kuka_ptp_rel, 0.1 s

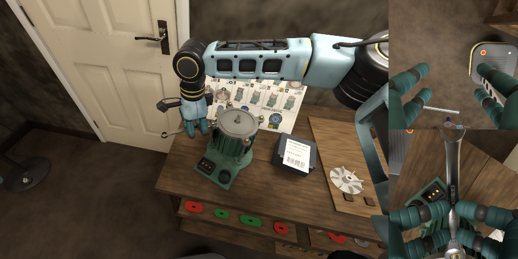R joints 108 22 -104 93 106 -82 58, 467 -46 169, 0 -1 -100, 99 17 0, 3, tips 19 -10 109, 19 10 109, -19 10 109, -19 -10 109. L joints 129 102 -101 128 -79 115 -60, 303 401 241, 0 0 -100, 0 -100 0, 56, tips 19 36 131, 19 -36 131, -19 -37 131, -19 36 131. Torso joints 621. Base. Head -7 49. Camera 130 -7 558, 65 -8 -75, -12 -99 0

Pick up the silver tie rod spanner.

R: PTP_REL {A1 -0.03, A2 -0.61, A3 -0.31, A4 -1.28, A5 0.04, A6 -0.07, A7 3.01}
R: GRIP(0.0)
L: GRIP(56.2)
